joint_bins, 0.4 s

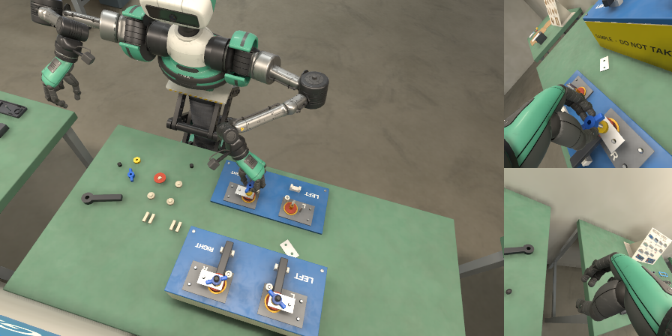R joints 141 69 -98 126 -98 102 -99, 437 -263 261, 1 0 -100, 86 -50 1, 29, tips 15 25 125, 24 69 126, 6 68 125, -10 40 66, -21 39 60. L joints 128 68 -116 117 67 -104 118, 475 363 108, 1 0 -100, -27 -96 0, 16, tips 15 -31 125, 24 -62 125, 6 -62 125, -10 -43 56, -22 -42 51. Torso joints 206. Base. Camera 949 427 990, -52 -7 -85, -27 96 8

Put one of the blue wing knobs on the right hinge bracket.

128 128 128 128 128 128 128 76 128 128 128 128 128 128 128 128 128 128 128 128 128 128 128 125 123 127 123 129 126 126 2 128 128 128 128 128 128 128 128 128 128 128 128 128 128 128 128 128 128 128
